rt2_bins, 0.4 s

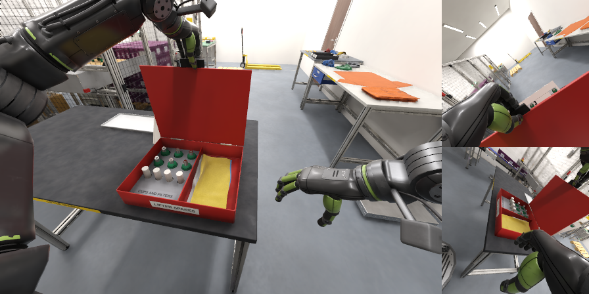R 342 -119 154, 3 8 -100, 43 90 9, 82, tips 15 -1 124, 21 95 126, 4 95 125, -12 96 122, -28 96 106. L 640 214 392, 38 1 -93, -93 -2 -38, 3, tips 15 -36 124, 21 -54 125, 4 -54 125, -12 -55 122, -28 -61 109. Base. Head 12 38. Camera 107 18 492, 77 16 -62, 21 -98 0

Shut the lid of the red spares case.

0 128 128 128 128 128 128 38 128 128 128 128 128 128 128 128 128 128 128 128 128 128 128 99 128 126 128 117 127 255 128 128 128 128 127 128 128 130 127 128 128 128 128 128 128 128 128 128 128 128
